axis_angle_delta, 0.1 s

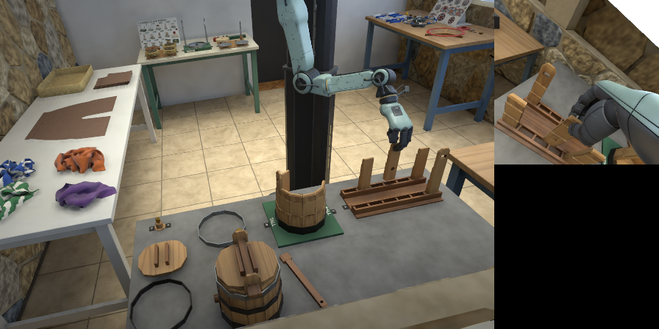R 185 527 218, 0 0 -100, 68 74 0, 5, tips 19 43 148, 31 67 150, 7 67 149, -14 51 68. Base. Camera 1407 756 935, -65 -52 -56, -58 81 -8

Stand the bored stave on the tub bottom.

position: 3.9 -1.4 1.1; rotation: -0.36 -0.33 0.88 1.2; gripper: 0.0; thumb: 0.4 2.9 -1.2; index: -0.3 -1.5 -0.6; middle: -0.1 -1.3 -0.7; ring: 0.0 0.1 0.0
base: 0.0 0.0 0.0
